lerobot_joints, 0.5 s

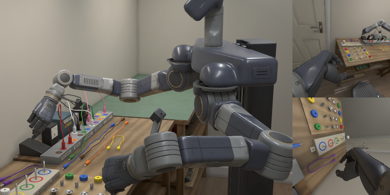R joints 47 72 -67 69 90 -65 -91, 649 -237 152, 58 -9 -81, 1 99 -11, 13, tips 15 27 125, 15 67 125, 6 43 74, -10 40 66, -21 39 60. L joints 96 83 -76 74 135 -94 -21, 361 424 241, -24 -67 -71, -94 34 0, 14, tips 15 -26 124, 15 -67 125, 7 -44 74, -10 -40 66, -21 -39 59. Torso joints 591. Base. Camera 449 1400 681, -13 -96 -24, -99 14 0
{"right_j1.pos": 46.5, "right_j2.pos": 72.4, "right_j3.pos": -67.4, "right_j4.pos": 68.7, "right_j5.pos": 89.6, "right_j6.pos": -65.4, "right_j7.pos": -90.8, "right_grip.pos": 14, "right_thumb_x.pos": 14.6, "right_thumb_y.pos": 26.7, "right_thumb_z.pos": 124.5, "right_index_x.pos": 15.3, "right_index_y.pos": 67.1, "right_index_z.pos": 125.1, "right_middle_x.pos": 6.2, "right_middle_y.pos": 43.1, "right_middle_z.pos": 73.6, "right_ring_x.pos": -9.8, "right_ring_y.pos": 40.1, "right_ring_z.pos": 66.4, "right_little_x.pos": -20.9, "right_little_y.pos": 39.2, "right_little_z.pos": 59.6, "left_j1.pos": 96.3, "left_j2.pos": 82.6, "left_j3.pos": -76.1, "left_j4.pos": 73.8, "left_j5.pos": 134.6, "left_j6.pos": -94.2, "left_j7.pos": -20.9, "left_grip.pos": 15, "left_thumb_x.pos": 15.4, "left_thumb_y.pos": -26.3, "left_thumb_z.pos": 124.4, "left_index_x.pos": 15.4, "left_index_y.pos": -67.0, "left_index_z.pos": 125.1, "left_middle_x.pos": 6.7, "left_middle_y.pos": -43.6, "left_middle_z.pos": 74.1, "left_ring_x.pos": -9.8, "left_ring_y.pos": -39.8, "left_ring_z.pos": 66.1, "left_little_x.pos": -21.2, "left_little_y.pos": -39.3, "left_little_z.pos": 59.4, "t1.pos": 590.8, "forward.pos": 0.0, "left.pos": 0.0, "turn_left.pos": 0.0}

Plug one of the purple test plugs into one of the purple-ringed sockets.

{"right_j1.pos": 46.7, "right_j2.pos": 72.3, "right_j3.pos": -67.3, "right_j4.pos": 68.3, "right_j5.pos": 89.8, "right_j6.pos": -65.5, "right_j7.pos": -91.4, "right_grip.pos": 14, "right_thumb_x.pos": 14.6, "right_thumb_y.pos": 26.8, "right_thumb_z.pos": 124.5, "right_index_x.pos": 15.2, "right_index_y.pos": 66.9, "right_index_z.pos": 125.0, "right_middle_x.pos": 6.3, "right_middle_y.pos": 43.2, "right_middle_z.pos": 73.4, "right_ring_x.pos": -9.8, "right_ring_y.pos": 40.0, "right_ring_z.pos": 66.4, "right_little_x.pos": -21.4, "right_little_y.pos": 39.3, "right_little_z.pos": 59.0, "left_j1.pos": 96.3, "left_j2.pos": 82.7, "left_j3.pos": -76.1, "left_j4.pos": 74.3, "left_j5.pos": 134.6, "left_j6.pos": -93.8, "left_j7.pos": -20.5, "left_grip.pos": 14, "left_thumb_x.pos": 15.5, "left_thumb_y.pos": -26.9, "left_thumb_z.pos": 124.3, "left_index_x.pos": 15.3, "left_index_y.pos": -67.2, "left_index_z.pos": 125.1, "left_middle_x.pos": 6.6, "left_middle_y.pos": -43.9, "left_middle_z.pos": 73.5, "left_ring_x.pos": -9.9, "left_ring_y.pos": -39.9, "left_ring_z.pos": 65.6, "left_little_x.pos": -20.6, "left_little_y.pos": -39.3, "left_little_z.pos": 58.6, "t1.pos": 590.8, "forward.pos": 2.0, "left.pos": 77.0, "turn_left.pos": 6.8}
